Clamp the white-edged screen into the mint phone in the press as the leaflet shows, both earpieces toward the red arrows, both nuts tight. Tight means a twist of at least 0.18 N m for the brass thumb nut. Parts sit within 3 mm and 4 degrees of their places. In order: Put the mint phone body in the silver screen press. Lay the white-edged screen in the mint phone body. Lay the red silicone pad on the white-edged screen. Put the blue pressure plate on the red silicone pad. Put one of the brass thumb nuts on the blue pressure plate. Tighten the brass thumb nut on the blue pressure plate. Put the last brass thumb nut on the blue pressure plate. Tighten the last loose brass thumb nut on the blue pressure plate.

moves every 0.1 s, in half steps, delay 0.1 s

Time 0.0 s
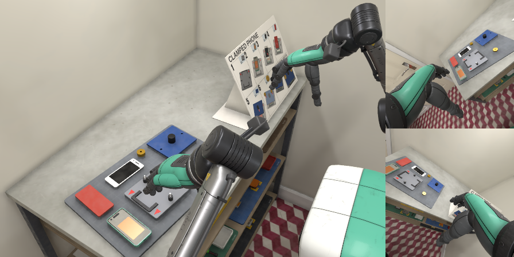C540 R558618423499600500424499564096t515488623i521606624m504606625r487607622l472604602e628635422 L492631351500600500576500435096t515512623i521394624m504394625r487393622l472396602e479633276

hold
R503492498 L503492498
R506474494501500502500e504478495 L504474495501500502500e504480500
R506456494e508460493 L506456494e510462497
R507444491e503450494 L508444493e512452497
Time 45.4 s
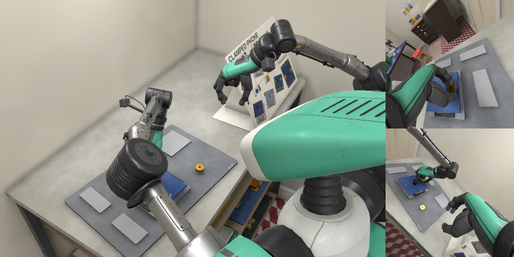C540 R524638444499600501404499529034t515522624i524571625m506572625r490541566l479539560e622628448 L459686419500600500533500594021t515471624i523435625m506435625r490457556l478458551e469622362

L501498498500588500500e482458465
L501498498500610500500
L501498498500614500500
L500498500500612500500t499490498i500506499m500505499e463464433
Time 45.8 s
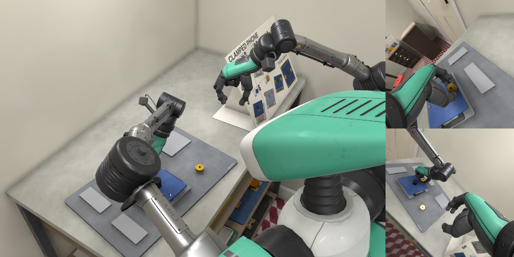C540 R524638444499600501404498529034t515522624i524571625m506572625r490541566l479539560e622628448 L460687419500600500578500563021t516471624i523435625m506435625r490457556l478458551e466615355

L498498499500612500500
L499498497500612500500e456482417
L501500498498612499500
L501500498498614499500e451512403
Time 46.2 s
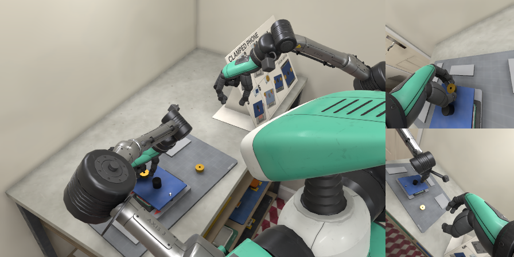C540 R524638444499600501404499529034t515522624i524571625m506572625r490541566l479539560e622628448 L460687418501600499599499484021t515471624i524436625m506435625r490457556l478458551e457609339

L499500497501612498500
L499500497501604498500e464528417
L499500497501598498500
L499500497501592498500t501492498i499504498m500504498
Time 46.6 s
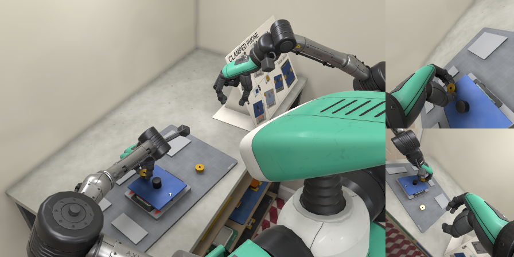C540 R523638444499600501404499529034t515522624i524571625m506572625r490541566l479539560e622628448 L460687418500600499555499416021t515471624i524435626m506435626r490457556l478458551e448613320

L498500499501584498500m500505498
L500500500499580497500
L500500500499582497500t501491498i499505499e480580501
L500500500501586498500e481592514
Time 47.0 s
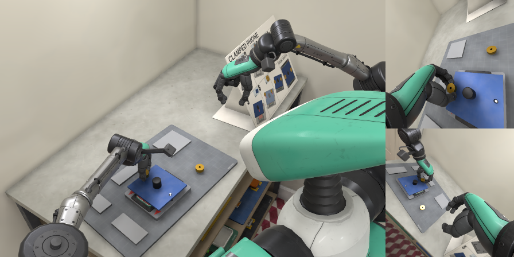C540 R524638444499600501404499529034t515522624i524571625m506572625r490541566l479539560e622628448 L460687418500600499493499400021t515471624i524435625m506435625r490457556l478458551e444622313

L498500499501590498500t501490497e491580535
L497500501500600500500
L499500502500610500500
L500500500500614500500
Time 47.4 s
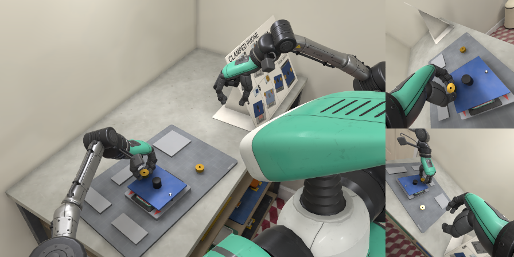C540 R524638444499600501404499529034t515522624i524571625m506572625r490541566l479539560e622628448 L459687418500600500425499434021t516471624i524435625m506435625r490457556l478458551e443640325

L500500500500600500500e535506597
L500500500500558500500
hold
L501500498499502502500
